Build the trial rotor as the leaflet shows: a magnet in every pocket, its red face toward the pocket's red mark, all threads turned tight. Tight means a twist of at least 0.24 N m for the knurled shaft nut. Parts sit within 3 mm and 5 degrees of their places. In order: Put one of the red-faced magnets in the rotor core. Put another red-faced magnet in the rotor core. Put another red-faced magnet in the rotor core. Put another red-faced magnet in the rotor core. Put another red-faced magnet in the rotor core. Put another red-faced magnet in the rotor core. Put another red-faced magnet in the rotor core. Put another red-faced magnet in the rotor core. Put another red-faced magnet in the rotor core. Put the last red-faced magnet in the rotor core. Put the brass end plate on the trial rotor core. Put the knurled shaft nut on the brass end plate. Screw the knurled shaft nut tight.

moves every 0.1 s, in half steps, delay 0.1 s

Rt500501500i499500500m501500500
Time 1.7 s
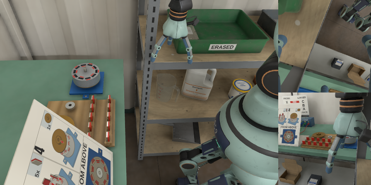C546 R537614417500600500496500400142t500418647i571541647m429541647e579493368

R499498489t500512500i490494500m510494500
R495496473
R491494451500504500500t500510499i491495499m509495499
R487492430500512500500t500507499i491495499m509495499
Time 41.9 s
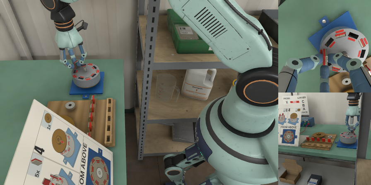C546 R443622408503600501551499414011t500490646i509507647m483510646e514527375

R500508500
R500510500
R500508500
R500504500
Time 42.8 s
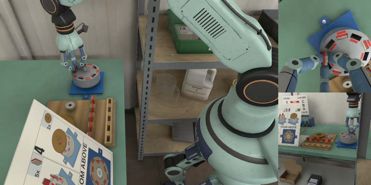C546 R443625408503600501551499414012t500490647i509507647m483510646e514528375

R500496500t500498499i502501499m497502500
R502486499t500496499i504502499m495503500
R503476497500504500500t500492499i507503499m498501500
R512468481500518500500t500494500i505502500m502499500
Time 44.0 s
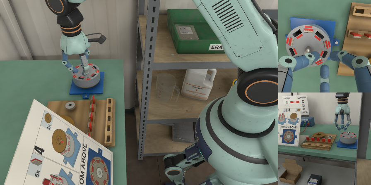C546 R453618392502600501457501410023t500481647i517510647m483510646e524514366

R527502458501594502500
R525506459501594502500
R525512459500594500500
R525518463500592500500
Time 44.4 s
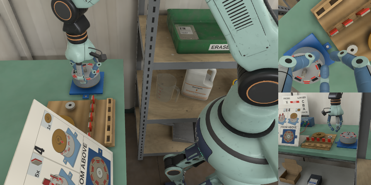C546 R459619383500600500409501460023t500481647i517510647m483510646e528509361

R522528466500592500500
R513544478500584500500
R507558489500568500500
R503556497500540500500
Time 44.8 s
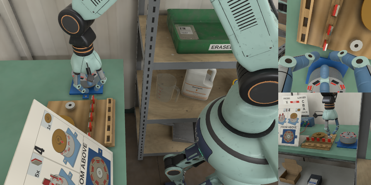C546 R464625376500600500403500525023t500481647i517510647m483510646e529508359

R500544500
R500526500499502503500
hold
R501500502500500500500
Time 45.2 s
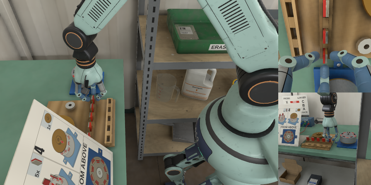C546 R464635376500600500409500542023t500481647i517510647m483510646e524512360

hold
R500500500
Rt500509500i493496500
hold
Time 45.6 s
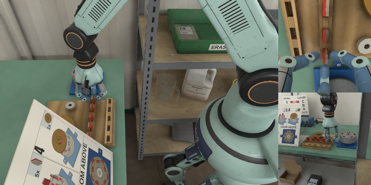C546 R464635376500600500409500542022t500481647i517510647m483510646e524512360

Ri493496500
hold
Rt500503500i494496499
Rt500504499i493494497
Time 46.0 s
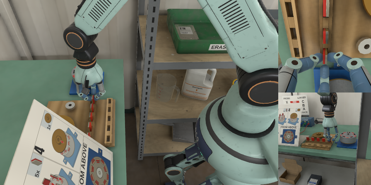C546 R464635376500600500409500542013t500489647i511507648m483510646e524512360

Rt500505498i491492496
Rt500506497i490491494
Rt500507496i490490493
Rt500508495
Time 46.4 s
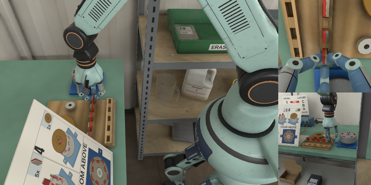C546 R464635376500600500409500542011t500489647i509506648m483510646e524512360

hold
hold
hold
R500480500
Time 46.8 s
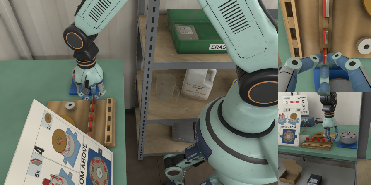C546 R464635376500600500409500542011t500489646i509506647m483510646e524512360

R498456501
R496430506
R490418514500498500500
R471432538501496502500
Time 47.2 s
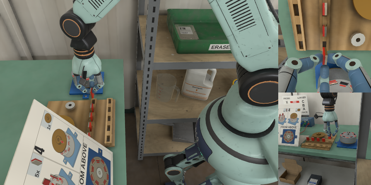C546 R463624377500600500409500542011t500489646i508506647m483510646e528509359

R450458563
R439482578498496501500
R438496580
R443502576501496502500
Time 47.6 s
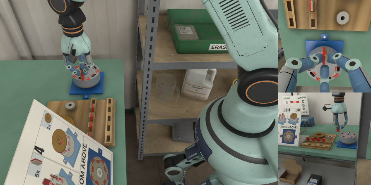C546 R453615390499600499408499540011t500490646i508506647m483510646e526511364

R449504565
R464512547
R480518526
R491514512
